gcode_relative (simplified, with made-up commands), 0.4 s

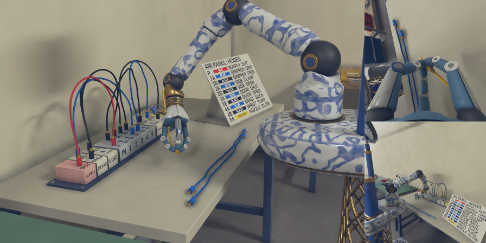R 492 41 69, -21 62 -75, 40 -65 -65, 4, tips 0 -8 143, 10 2 144, -11 2 144. Base. Camera 110 1279 530, 27 -92 -27, -96 -27 -3

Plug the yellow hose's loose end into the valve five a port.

G91 G1 X19.1 Y-30.4 Z35.2 A-7.0 B-13.9 C5.8 S7.9
M100 (thumb) 0.0 -1.8 1.9
